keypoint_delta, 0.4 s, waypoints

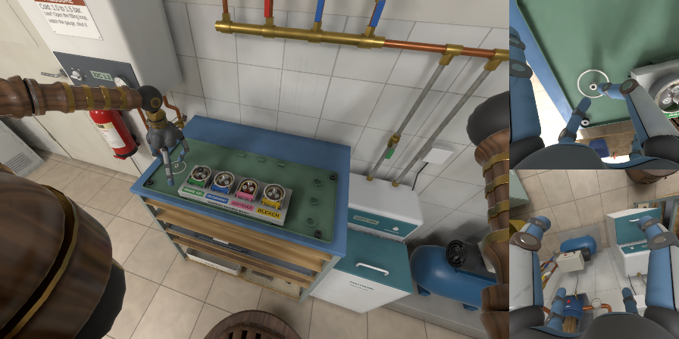R 821 449 154, 0 100 0, -25 0 97, 195, tips 0 -110 179, 109 0 179, 0 109 179, -109 0 179. L -342 648 631, 0 100 0, 98 0 20, 25, tips 0 22 179, 145 0 159, 0 -23 179, -145 0 158. Base. Camera 709, 0 75 66, 100 0 0

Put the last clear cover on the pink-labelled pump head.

R500500500m500500500 L499534501497500499505500501t500500500i501500499m500500500r500500500 B500500500
